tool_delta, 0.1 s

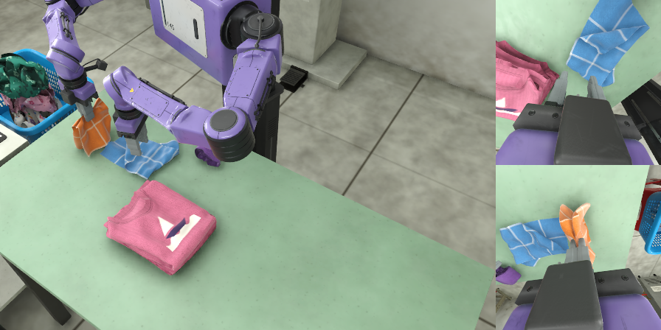R -470 919 976, 0 100 0, -84 0 54, 3. L -303 923 862, 0 100 0, 22 0 97, 40. Base. Camera 1835, 0 76 65, 100 0 0

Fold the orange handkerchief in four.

R500493501500500500497 L500500500 B500500500
